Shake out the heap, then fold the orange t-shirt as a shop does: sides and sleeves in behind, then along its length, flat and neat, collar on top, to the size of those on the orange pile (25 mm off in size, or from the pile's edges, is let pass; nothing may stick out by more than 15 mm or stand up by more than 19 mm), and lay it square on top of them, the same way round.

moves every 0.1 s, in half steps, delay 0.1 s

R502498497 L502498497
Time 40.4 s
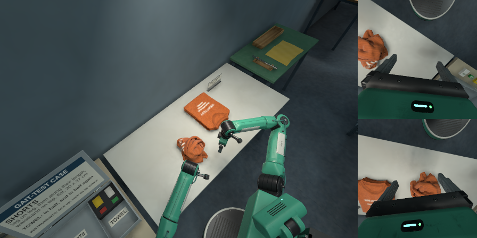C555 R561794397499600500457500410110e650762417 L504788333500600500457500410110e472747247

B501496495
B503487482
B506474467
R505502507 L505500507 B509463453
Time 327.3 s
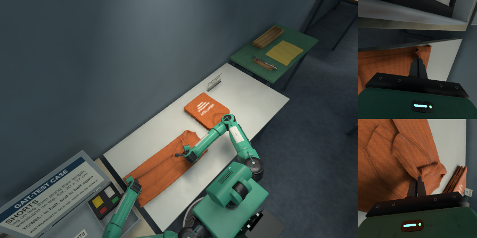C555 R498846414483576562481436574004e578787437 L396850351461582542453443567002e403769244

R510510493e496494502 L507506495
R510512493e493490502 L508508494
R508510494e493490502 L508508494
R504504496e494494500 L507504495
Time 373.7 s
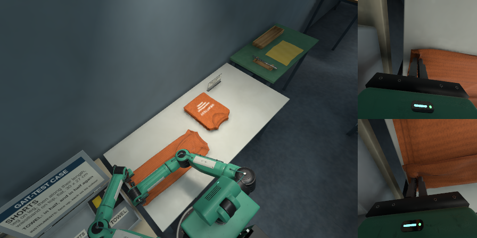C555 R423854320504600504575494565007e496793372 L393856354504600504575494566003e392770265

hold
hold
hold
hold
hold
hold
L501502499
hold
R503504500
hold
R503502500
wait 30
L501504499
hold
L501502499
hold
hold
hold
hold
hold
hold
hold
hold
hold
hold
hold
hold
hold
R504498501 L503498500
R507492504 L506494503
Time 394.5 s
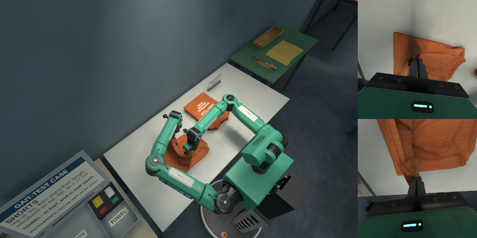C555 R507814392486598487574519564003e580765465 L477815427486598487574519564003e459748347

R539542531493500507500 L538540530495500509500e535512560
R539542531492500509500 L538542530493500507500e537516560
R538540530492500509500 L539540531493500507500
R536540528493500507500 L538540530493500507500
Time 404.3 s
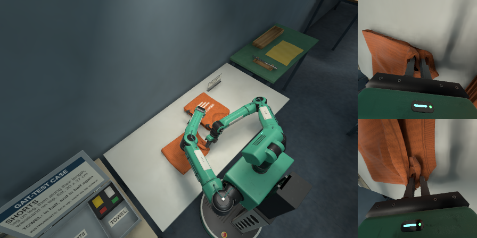C555 R540848419463586465566550556015e643789479 L507849455463586466566550556016e504771389

R513486509 L516486509
R517480514503500500520 L519480512503500500519
R520474516505500494500 L520472513507500496500
R519466515511500488500 L519466515511500488500
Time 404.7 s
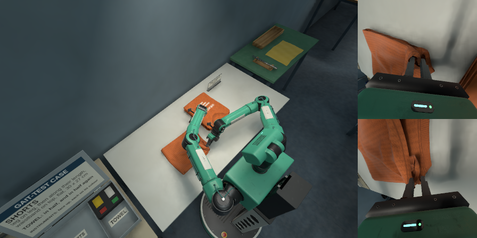C555 R543844423465588468567548557036e646786479 L511845458465588468566548557036e507770390

R513458512514500485500 L515460511514500485500
R509456508516500482500e471462511 L510456507516500482500
R507456504519500480500e452456510 L506456503518500481500
R501460499519500480500 L500458497519500480500
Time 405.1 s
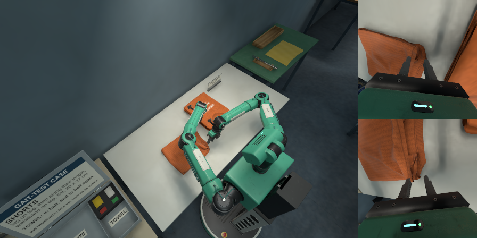C555 R546835425476595479572532562035e640778481 L513837461476595478572532562035e499763386

R497464494518500481500 L497462494518500481500
R496470493515500484500 L494466492515500484500
R497478494511500488500 L496476493511500488500
R497486494507500493500 L496484493507500493500
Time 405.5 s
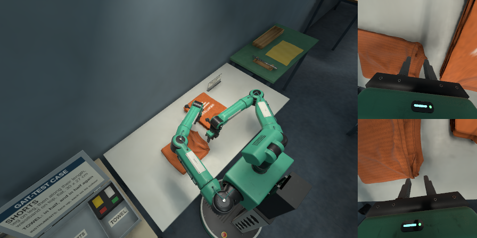C555 R545829424488599490575516564035e629772482 L512830460488599490575516565035e488759380

R498494496
R500496497501500499500
hold
hold
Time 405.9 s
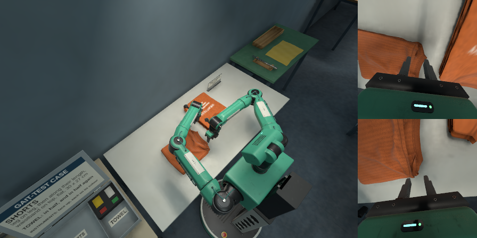C555 R545828424490599491575513565035e627771482 L512829460489599491575514565035e487759379

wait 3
L498498496
hold
L500498497501500499500
hold
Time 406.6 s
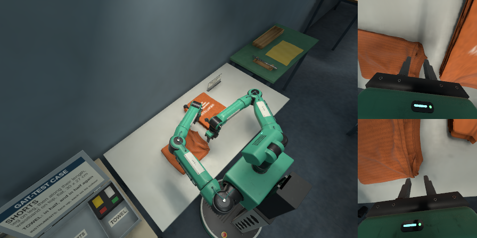C555 R545828424490599491575514565035e627771482 L512829459489599491575514565035e486759378

hold
R500500500499500501495 L500498497500498500500
R499500501496500504500 L499498499500496500500
R499502504493500507500 L496496502501494499500
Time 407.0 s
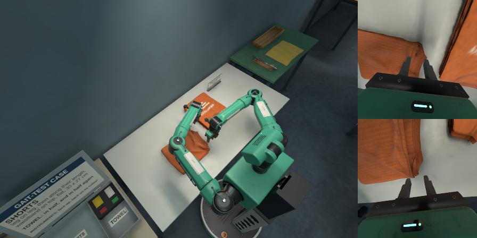C555 R545828424489599490575515565030e628772482 L512829459490599491574514566035e486759379

R499504507490500510500 L494496503503490500500
R497508506488500513500 L492496503504486498500
R495510506485500516500 L490496505504484498500
R493514507482500519500 L489496506504482498500
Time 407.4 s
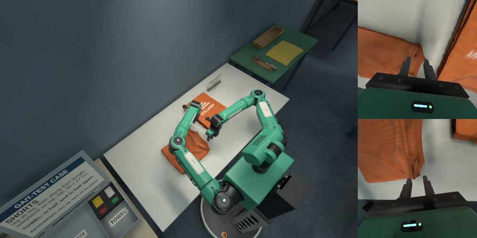C555 R544830426480596482573527563030e637775482 L511828461492599492568512572035e486759378

R492516506481500520500 L490496507504482498500
R492518500480500522500 L489498506506480497500
R489520498480500522500 L486498506506478497500
R486522498482500519500 L486496506506476497500
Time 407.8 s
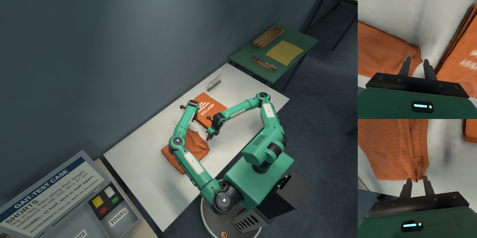C555 R542834428466588468567547557030e648782480 L508828463494600494557508582035e485760378

R484526493484502518500 L486496506507476496500
R480530487485502516500 L486498506507476496500
R475532482488500516500 L487498505505474494500
R477530481491500513500e491524495 L489498503504476496500
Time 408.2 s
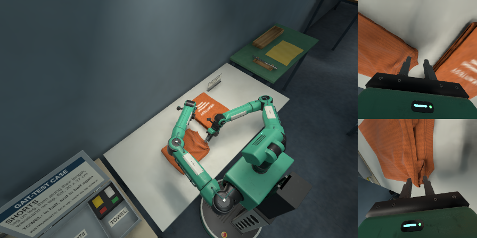C555 R538840426455579458560562550030e651789478 L505828465498600498541503591035e484761377

R481526479493500507500 L490498502504480498500
R482522481 L494498500503484500500
R485518481 L496498499501488499500
R487514485 L497498497500490500500
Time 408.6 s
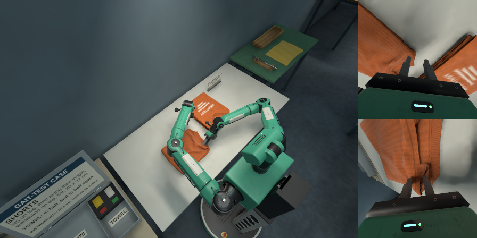C555 R534846423451574454557567548030e647793477 L503828466500600500527500596035e483761376

R490512488 L497498497500492500500
R491508489 L499496499500494500500
R494504492
hold
